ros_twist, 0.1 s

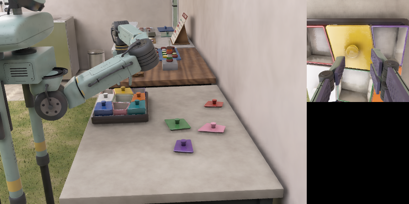R 429 440 934, 0 0 -100, 100 4 0, 41. Base. Camera 625 -1129 1409, -4 94 -35, 100 3 -4

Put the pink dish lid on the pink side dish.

twist: {linear: {x: 0.172, y: -0.148, z: 0.019}, angular: {x: -0.04, y: 0.03, z: -0.14}}
gripper: {position: 0.044}
cmd_vel: {linear: {x: 0.000, y: 0.000}, angular: {z: 0.00}}
